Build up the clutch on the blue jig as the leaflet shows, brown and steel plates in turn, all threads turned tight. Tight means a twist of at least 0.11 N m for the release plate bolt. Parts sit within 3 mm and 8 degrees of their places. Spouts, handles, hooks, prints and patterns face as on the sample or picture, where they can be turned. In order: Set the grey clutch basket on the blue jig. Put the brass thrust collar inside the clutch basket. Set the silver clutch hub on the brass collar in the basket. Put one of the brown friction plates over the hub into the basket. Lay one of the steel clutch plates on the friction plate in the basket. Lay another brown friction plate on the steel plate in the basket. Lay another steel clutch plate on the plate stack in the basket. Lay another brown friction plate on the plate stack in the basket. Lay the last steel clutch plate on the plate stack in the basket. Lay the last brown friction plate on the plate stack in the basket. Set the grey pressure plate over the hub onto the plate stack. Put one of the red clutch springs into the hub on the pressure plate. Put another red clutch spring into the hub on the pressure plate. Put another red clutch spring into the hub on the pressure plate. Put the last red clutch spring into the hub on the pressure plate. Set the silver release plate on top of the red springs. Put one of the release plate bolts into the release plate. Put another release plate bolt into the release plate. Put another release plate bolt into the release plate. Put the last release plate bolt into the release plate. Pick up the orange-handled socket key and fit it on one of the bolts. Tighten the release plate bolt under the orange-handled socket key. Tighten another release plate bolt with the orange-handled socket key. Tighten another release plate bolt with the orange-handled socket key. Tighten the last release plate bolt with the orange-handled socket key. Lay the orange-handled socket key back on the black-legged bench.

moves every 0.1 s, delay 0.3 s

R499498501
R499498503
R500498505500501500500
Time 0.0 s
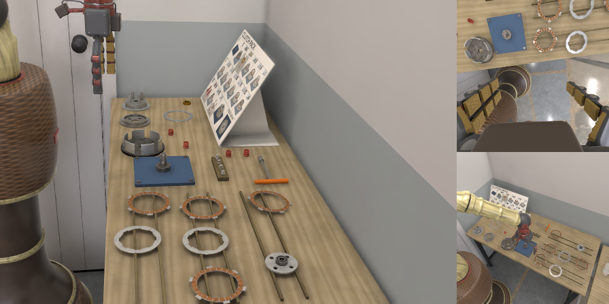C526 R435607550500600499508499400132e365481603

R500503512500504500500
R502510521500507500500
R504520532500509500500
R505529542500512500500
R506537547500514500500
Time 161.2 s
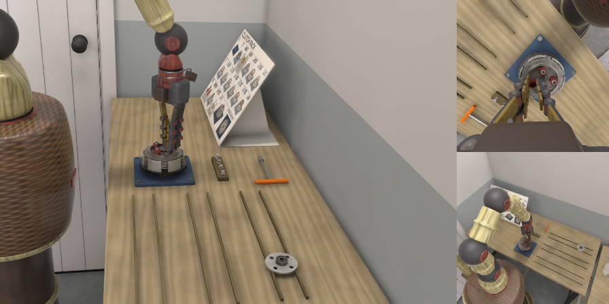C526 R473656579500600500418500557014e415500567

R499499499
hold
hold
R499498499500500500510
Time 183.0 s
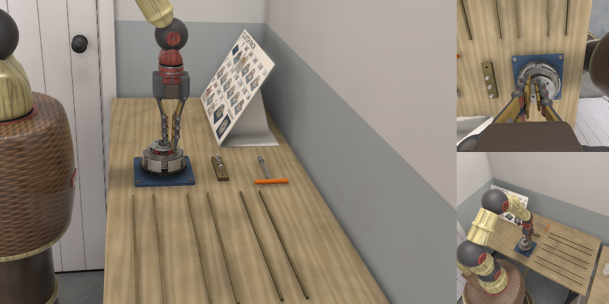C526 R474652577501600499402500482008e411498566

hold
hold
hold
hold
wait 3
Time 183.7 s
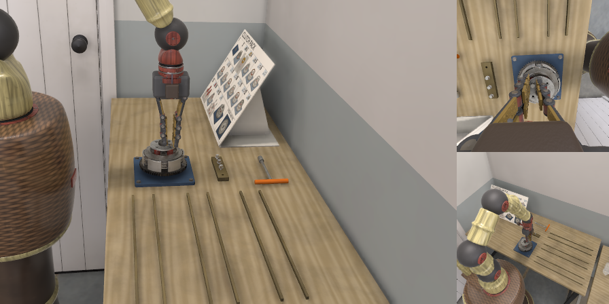C526 R474652577501600499402500482018e411498566

R500494499
R501490499
R508486501
R516488503500499500503
R529495505
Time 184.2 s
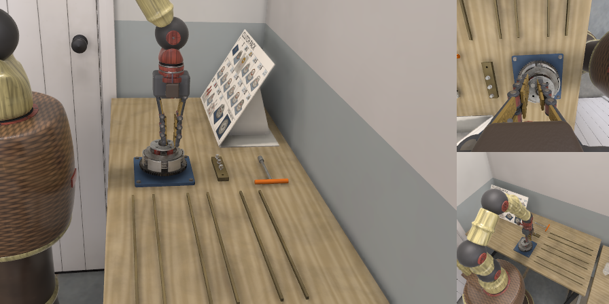C526 R474650577501600499402500482018e410498566

R540505507
R547518509
R548527509501499500500
R543529508
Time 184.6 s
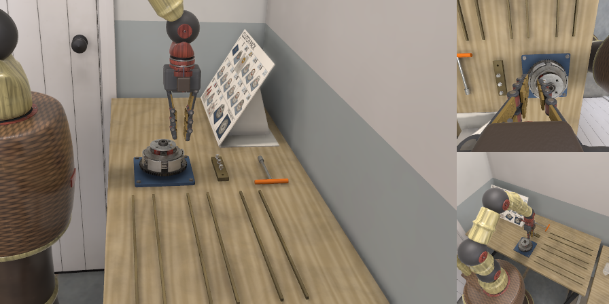C526 R485648579500600499402500482021e417500567

R536525506
R525518505
R515511503
R506503501
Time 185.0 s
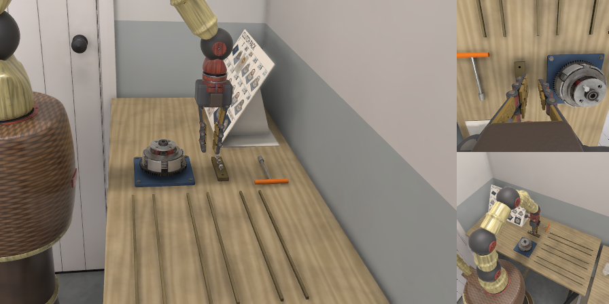C526 R504660582499600500402499481021e435512570

R501499499
R499498499
R499499499
hold
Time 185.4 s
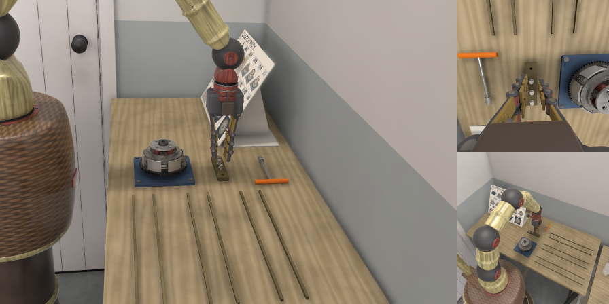C526 R508663583500600500402500481021e438516571

R500501500
R500503500
R500507500
R501510501
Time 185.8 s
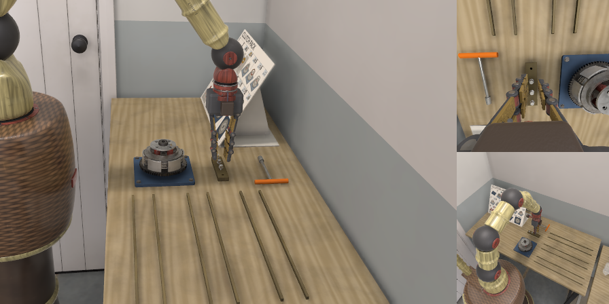C526 R508664583500600500402500481021e439516571

R501512501
R501511500
R499508499
R498505499
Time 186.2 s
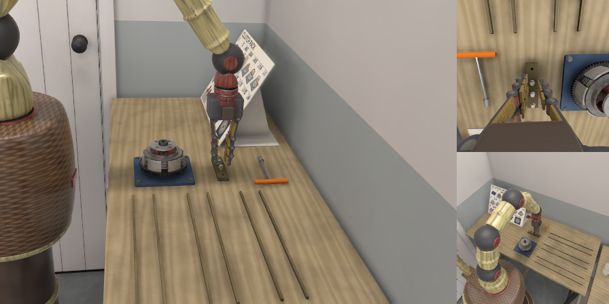C526 R509668584500600500402500481021e441519572

hold
R499499499
R500498499500500500479
hold
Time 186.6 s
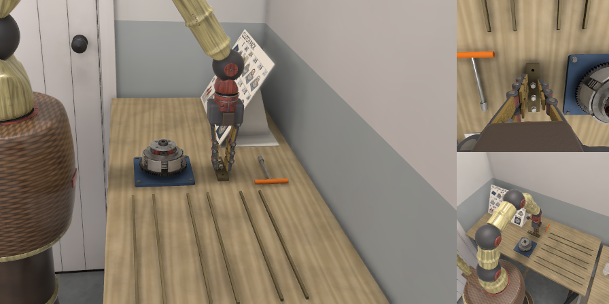C526 R509671584500600500402500481021e442521572

hold
hold
hold
hold
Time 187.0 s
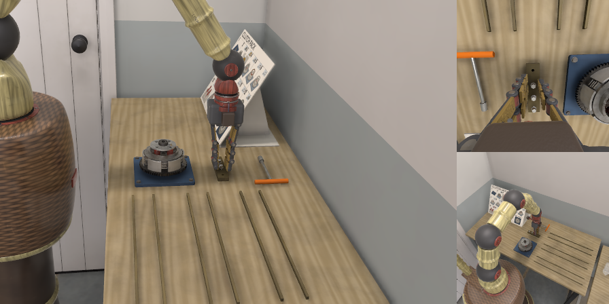C526 R509671584500600500402500481021e443521572

hold
hold
hold
hold
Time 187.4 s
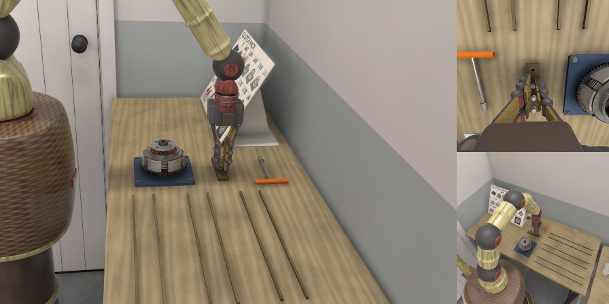C526 R509671584500600500402500481009e442521572

hold
hold
R499493499
R498487499
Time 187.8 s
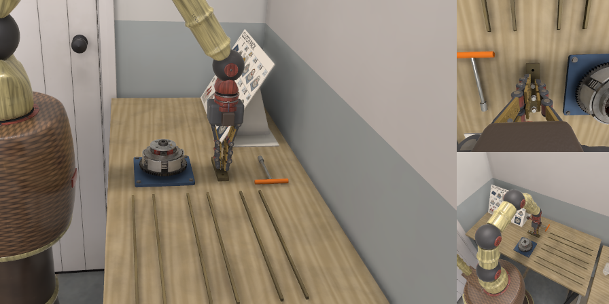C526 R509671584500600500402500481008e442521572

R496476498
R491468497
R483459495
R471456493
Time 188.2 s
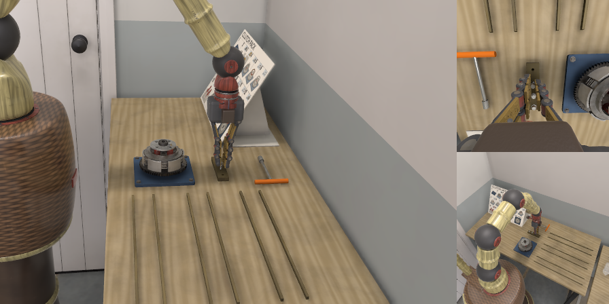C526 R508667583500600500402500481008e440518571

R460457491
R451461489500501501500
R444470487
R442479486
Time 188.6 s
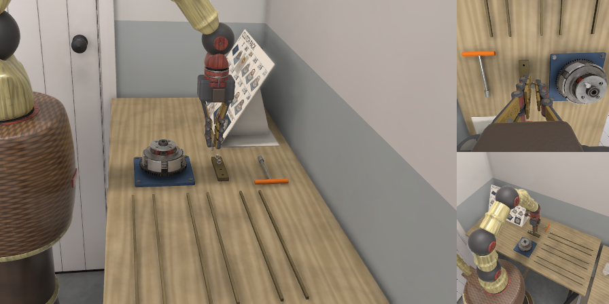C526 R498650582501600500402501481008e425504569

R445493487499501501500
R453504489
R466514492
R479517495
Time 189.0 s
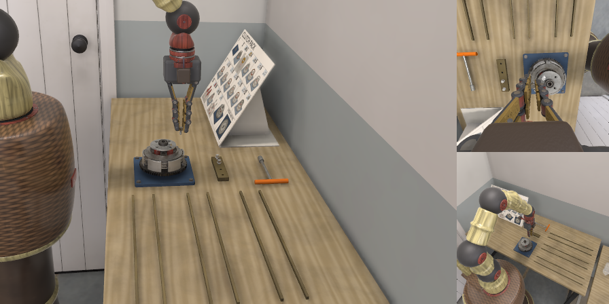C526 R475641577502600500402502482008e405494565

R490516497
R496510498
R498504498
hold
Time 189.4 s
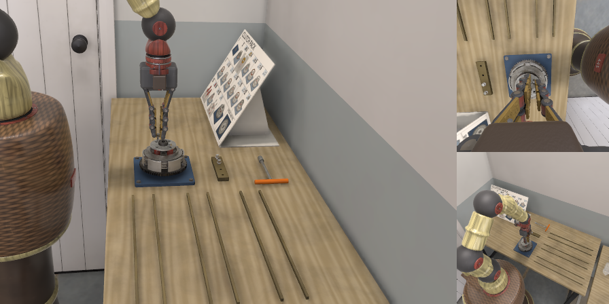C526 R465648576500600499402500482008e404494565

hold
hold
R500500499
R500502499
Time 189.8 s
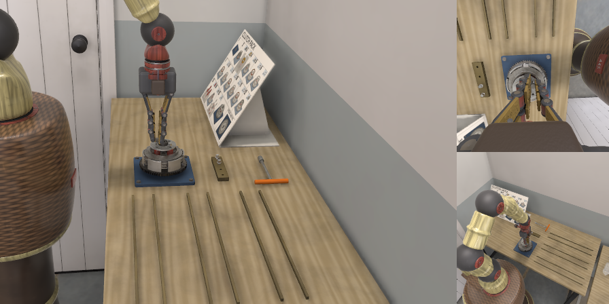C526 R465649576500600499402500482008e404495565

R500503499
R500504500
R500503499
R499502499
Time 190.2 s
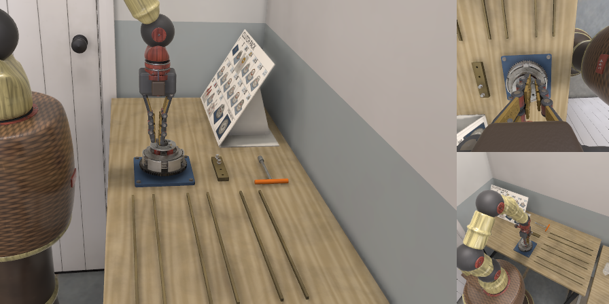C526 R465650576500600499402500482008e405495565

hold
hold
hold
hold
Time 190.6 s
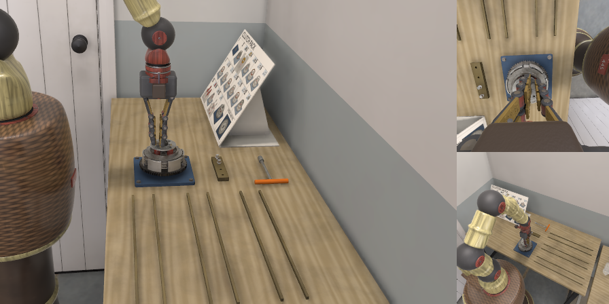C526 R465652576500600499402500482008e406496565

R499499499500500500510
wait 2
Re495504498
hold
R499498499
hold
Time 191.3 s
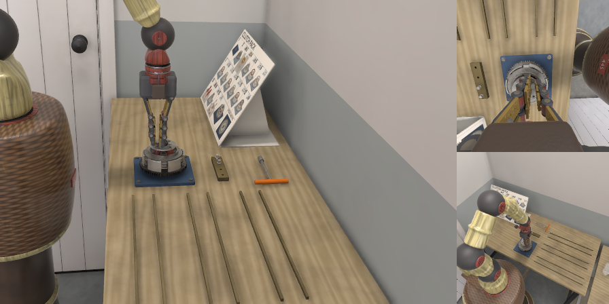C526 R465652576500600499402500482013e406497565

hold
hold
hold
R499494499
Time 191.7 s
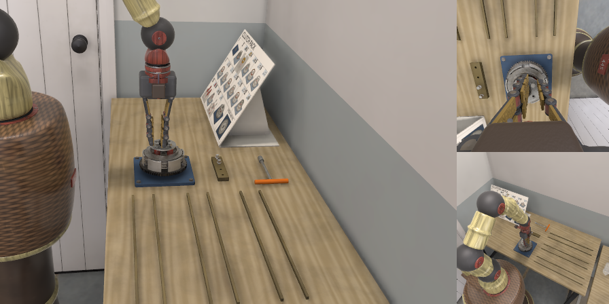C526 R465652576500600499402500482018e406497565

R501490500
R507486503
R514485507501499500503
R526487512
R536492517500499500500
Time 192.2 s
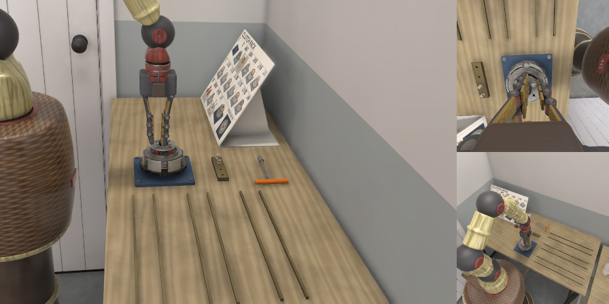C526 R466649576501600499402500482018e404496565

R544502520500499500500
R547512520
R547523517501499500500
R545529515
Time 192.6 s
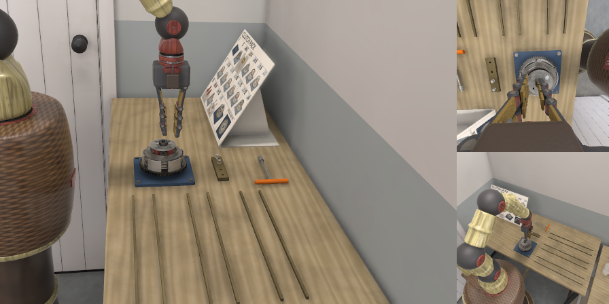C526 R478645582500600499402500481021e413498568

R539530512
R532525509
R521518505
R512510503
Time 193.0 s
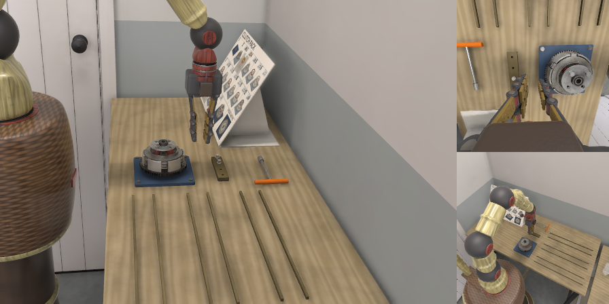C526 R498656588499600500402499480021e431510573

R505504501
hold
hold
hold
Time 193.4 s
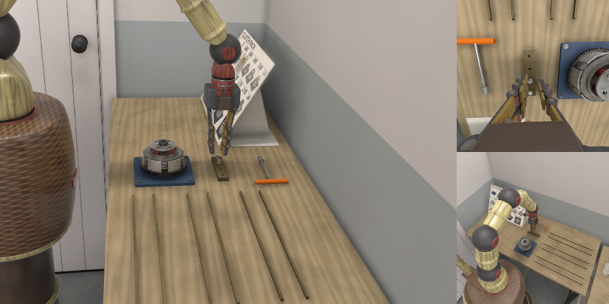C526 R507663591499600500402499480021e438516575

R500500499
R501503500
R501507501500501500500
R501511501
